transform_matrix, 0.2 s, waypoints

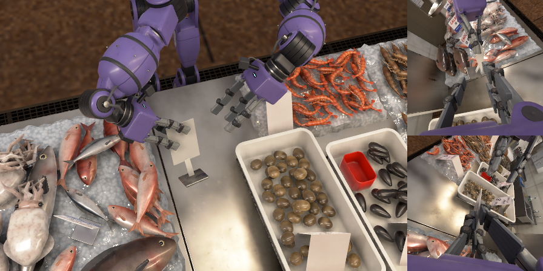R 682 -179 1324, 26 75 -61, 85 12 51, 2. L 690 -45 1379, 26 -69 -67, -92 3 -39, 45. Camera 1158 -373 2509, -35 20 -91, 29 95 10
right matrix: -0.458 0.849 0.263 0.682 0.654 0.122 0.746 -0.179 0.602 0.514 -0.612 1.324; gripper: 0.002
left matrix: -0.292 -0.919 0.265 0.690 -0.720 0.029 -0.693 -0.045 0.630 -0.393 -0.670 1.379; gripper: 0.045

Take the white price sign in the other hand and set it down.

right matrix: -0.458 0.849 0.264 0.682 0.654 0.120 0.747 -0.180 0.602 0.515 -0.610 1.325; gripper: 0.000
left matrix: -0.281 -0.906 0.317 0.685 -0.731 -0.011 -0.682 -0.055 0.621 -0.424 -0.659 1.368
